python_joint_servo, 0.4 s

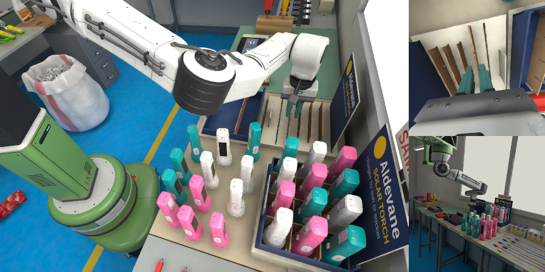R joints 45 73 -105 92 71 -77 -17, 880 -39 72, 0 0 -100, -93 37 0, 16. Torso joints 525. Base. Camera 614 -548 630, -5 63 -78, 99 -6 -11
arm.servo_j([0.791, 1.268, -1.827, 1.611, 1.247, -1.338, -0.298])
arm.gripper.move(0.016)
torso.move(0.525)
base.move(0.000, 0.000, 0.000)

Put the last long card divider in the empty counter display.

arm.servo_j([0.783, 1.241, -1.841, 1.579, 1.225, -1.318, -0.309])
